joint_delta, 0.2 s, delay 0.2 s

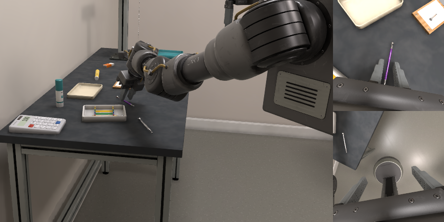R joints 143 12 -124 113 -51 40 -170, 444 -108 1110, 0 0 -100, 0 -100 0, 110. L joints 59 -5 -29 41 -23 -65 -134, 789 70 825, 53 -3 -85, -6 -100 0, 24. Torso joints 694. Camera -359 882 1288, 71 -62 -34, -64 -76 5

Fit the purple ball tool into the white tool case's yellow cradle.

L497500492491507513500500
